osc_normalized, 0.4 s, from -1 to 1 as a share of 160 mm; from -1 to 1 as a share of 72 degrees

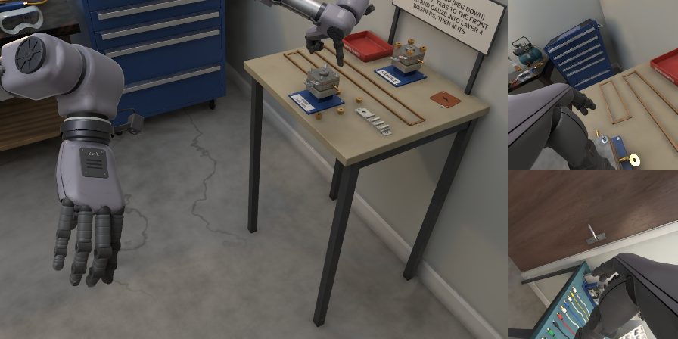R 339 -368 292, -13 -48 -87, 90 -42 10, 96, tips 15 -12 123, 26 105 124, 5 106 125, -16 106 122, -40 102 103. L 270 589 127, 8 15 -98, 93 -36 2, 92, tips 15 8 124, 25 -99 126, 5 -99 125, -11 -40 66, -27 -38 59. Base. Camera 730 -609 797, -37 65 -66, 85 52 3

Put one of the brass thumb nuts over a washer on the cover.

[0.000, 0.000, 0.000, 0.000, 0.000, 0.000, -1.00, 0.000, 0.000, 0.000, 0.000, 0.000, 0.000, 0.000, 0.000, 0.000, 0.000, 0.000, 0.000, 0.000, 0.000, 0.000, -0.002, 0.002, 0.098, 0.000, 0.000, 0.000, -0.26, 0.001, -0.086, 0.002, -0.009, 0.082, 0.003, 0.000, 0.090, 0.003, 0.000, 0.000, 0.000, 0.000, 0.000, 0.000, 0.000, 0.000, 0.000]
